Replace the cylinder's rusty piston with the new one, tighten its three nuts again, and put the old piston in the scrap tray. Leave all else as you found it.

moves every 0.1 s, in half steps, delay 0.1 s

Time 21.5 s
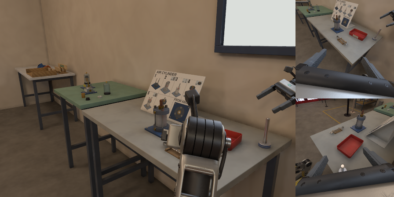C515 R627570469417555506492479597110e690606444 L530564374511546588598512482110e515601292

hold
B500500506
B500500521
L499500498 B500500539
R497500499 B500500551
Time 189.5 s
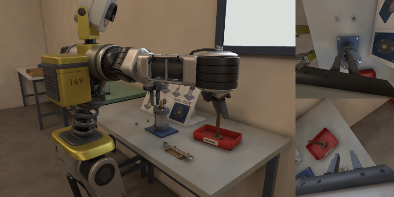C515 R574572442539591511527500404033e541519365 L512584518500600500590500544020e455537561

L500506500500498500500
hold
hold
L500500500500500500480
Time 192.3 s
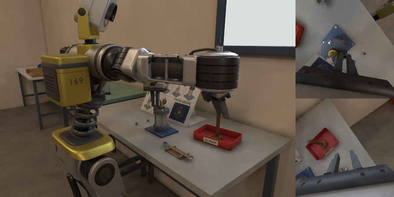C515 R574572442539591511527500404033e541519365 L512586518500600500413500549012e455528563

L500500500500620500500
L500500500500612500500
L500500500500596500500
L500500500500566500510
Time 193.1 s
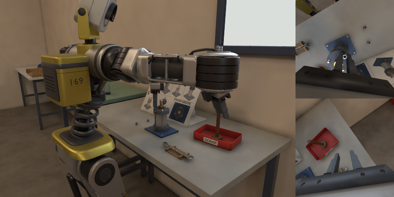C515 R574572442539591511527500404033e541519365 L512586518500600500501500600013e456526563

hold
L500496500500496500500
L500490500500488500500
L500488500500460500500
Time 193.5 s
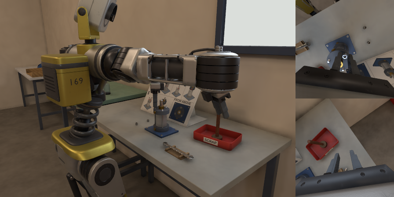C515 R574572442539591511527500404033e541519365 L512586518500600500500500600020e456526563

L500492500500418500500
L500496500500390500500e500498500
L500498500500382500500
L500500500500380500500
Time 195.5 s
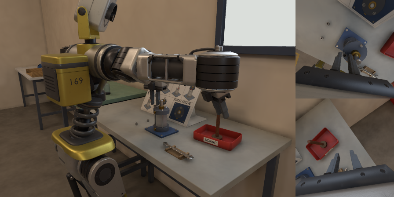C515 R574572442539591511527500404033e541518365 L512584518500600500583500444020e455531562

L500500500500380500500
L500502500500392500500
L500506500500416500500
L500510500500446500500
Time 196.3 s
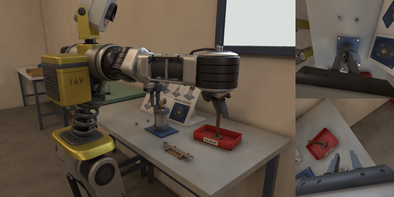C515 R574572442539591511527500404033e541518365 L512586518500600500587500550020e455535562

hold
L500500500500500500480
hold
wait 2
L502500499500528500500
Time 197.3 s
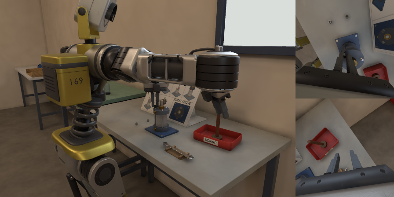C515 R574572442539591511527500404033e541518365 L512586518500600500600500504012e455534562

L499498498500620500500
L499498498500620500500
L499498498500620500500
L499498498500620500500
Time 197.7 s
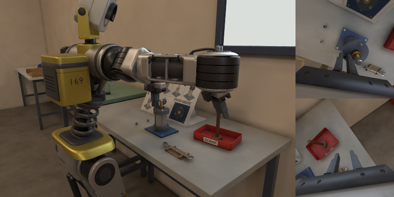C515 R574572442539591511527500404033e541518365 L512586518500600500566500425012e455532562

L499498498500620500500
L500498500500620500500
L500498500500620500500
L500498500500620500500
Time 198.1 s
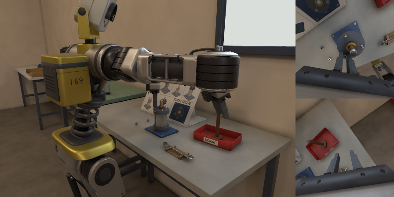C515 R574572442539591511527500404033e541518365 L512586518500600500482500402012e455530563

L500498500500620500500
L500498500500620500500
L500498500500620500500
L500498500500618500500
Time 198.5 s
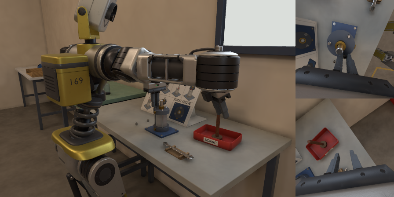C515 R574572442539591511527500404033e541518365 L512586518500600500412500453012e455528563

L500498500500618500500
L500498500500620500500
L500498500500620500500
L500498500500620500500
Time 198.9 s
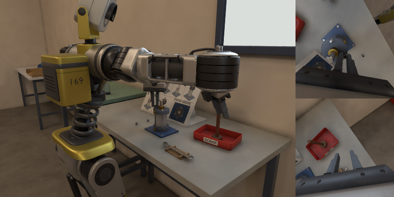C515 R574572442539591511527500404033e541518365 L512586518500600500408500539012e455527563

L500498500500620500500
L502498499500612500500
L502498499500596500500
L502498499500566500510
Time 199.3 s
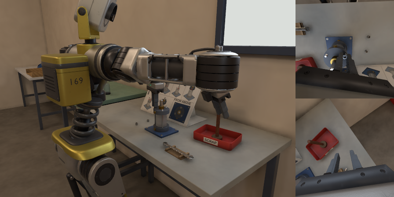C515 R574572442539591511527500404033e541518365 L512586518500600500471500596012e455526563

L502498499500530500508
L500498500500508500500
hold
L500498500500496500500
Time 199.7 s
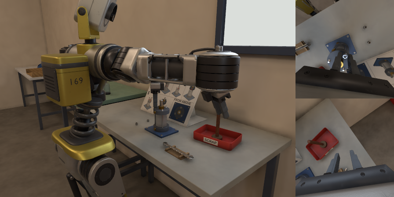C515 R574572442539591511527500404033e541518365 L512586518500600500501500600020e456525563

L500492500500488500500
L500488500500460500500
L500490500500418500500e502492499
L500494500500390500500e502494499
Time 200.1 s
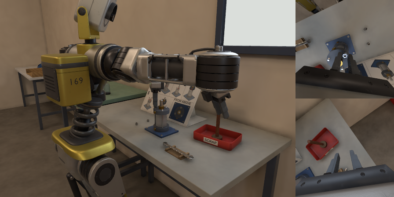C515 R574572442539591511527500404033e541518365 L512584518500600500487500599020e456524563

L500498500500382500500
L498500501500380500500
L498502501500380500500
R500500500 L500502500500380500500
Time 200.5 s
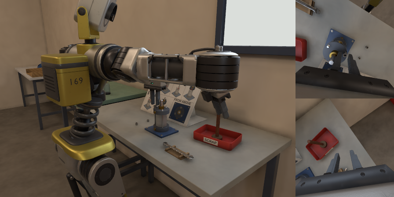C515 R574572442539591511527500404033e541518365 L512583518500600500417500556020e456524563

L502500499500380500500
L502498499500380500500
L500500500500380500500
L500500500500380500500
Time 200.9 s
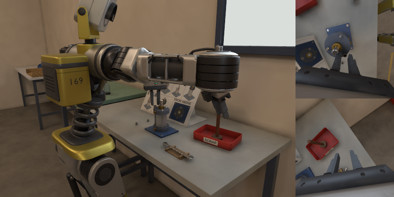C515 R574572442539591511527500404033e541518365 L512583518500600500405500470020e456526563

L500500500500380500500
L500500500500380500500e500502500
L500500500500380500500
L500500500500380500500
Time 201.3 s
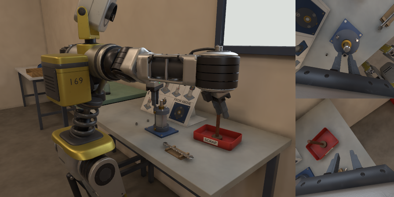C515 R574572442539591511527500404033e541518365 L512584518500600500464500407020e456527563

L500500500500380500500
L500500500500380500500
L500500500500380500500
L500500500500380500500
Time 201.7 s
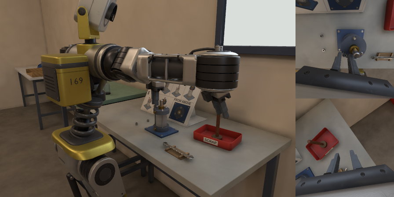C515 R574572442539591511527500404033e541518365 L512583518500600500551500414020e455528563

L500502500500380500500
L500500500500380500500
L500500500501380502500e500502500
L500502500501394502500
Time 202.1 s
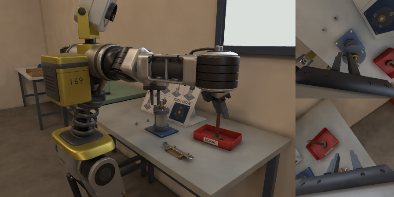C515 R574572442539591511527500404033e541518365 L512583518500600500599500486020e455531563

L500508500500416500500
L500510500500446500500
L500512500500476500500
L500508500
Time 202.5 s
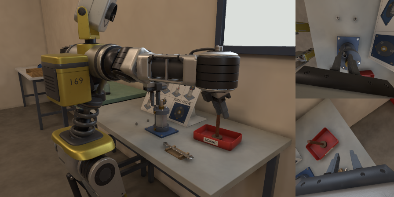C515 R574572442539591511527500404033e541518365 L512585518500600500588500547020e455532562

L500504500
hold
hold
hold
L500500500500500500480
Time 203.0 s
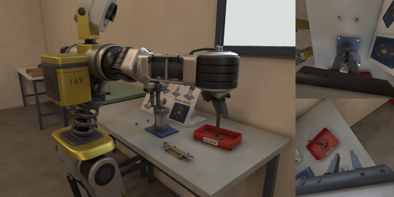C515 R574572442539591511527500404033e541518365 L512586518500600500587500550020e455532562

hold
L500500500
hold
L500500500500528500500
L500500500500576500500
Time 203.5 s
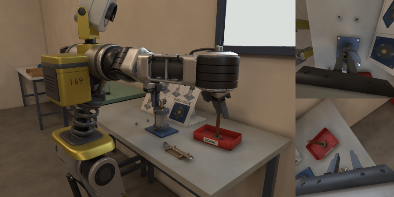C515 R574572442539591511527500404033e541518365 L512586518500600500587500550012e455532562

L500500500500608500500
L500500500500618500500
L500500500500620500500
L500500500500620500500
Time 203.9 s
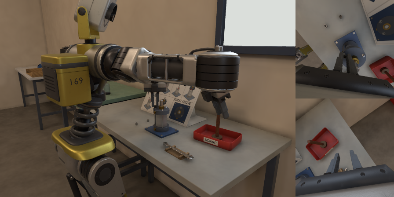C515 R574572442539591511527500404033e541518365 L512586518500600500598500482012e455531562

L500500500500620500500
L500500500500620500500
L500500500500618500500
L500500500500618500500
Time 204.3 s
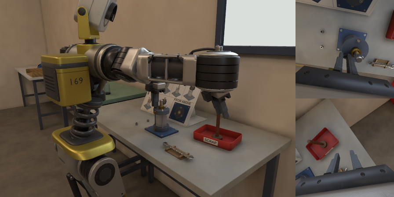C515 R574572442539591511527500404033e541518365 L512586518500600500547500412012e455529563

L500500500500620500500
L502500499500620500500
L502500499500620500500
L502500499500620500500
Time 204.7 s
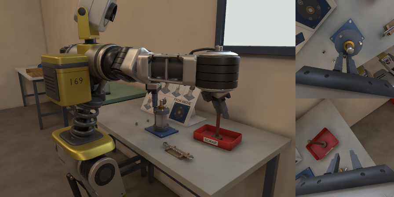C515 R574572442539591511527500404033e541518365 L512586518500600500461500408012e455527563

L502500499498620501500
L501500497498620501500
L499500498500620500500
L499500498500620500500
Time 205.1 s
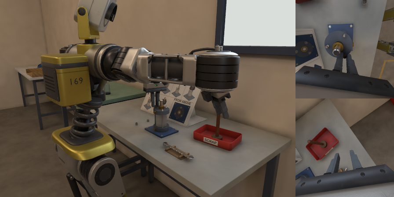C515 R574572442539591511527500404033e541518365 L512586518500600500404500473012e456526563

L499500498500620500500
L499500498498620501500
L499500498498620501500e504490498
L499500498500620500500
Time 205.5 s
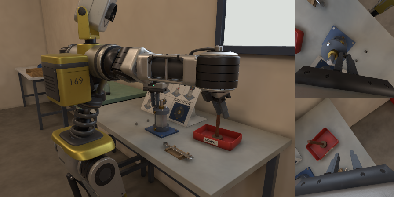C515 R574572442539591511527500404033e541518365 L512586518500600500419500558012e456525563

L499500498500612500500
L499500498500596500500
L499500498500566500510
L499500498500532500508
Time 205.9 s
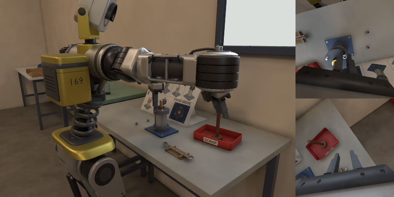C515 R574572442539591511527500404033e541518365 L512586518500600500479500598012e456524563

hold
hold
L501496502501494502500
L501488502501488502500
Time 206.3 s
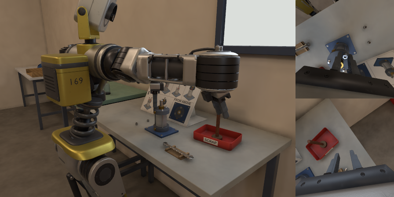C515 R574572442539591511527500404033e541518365 L512586518500600500501500600020e456524563

L500486500500460500500
L498490501500418500500
L498494501500390500500
L500498500500382500500
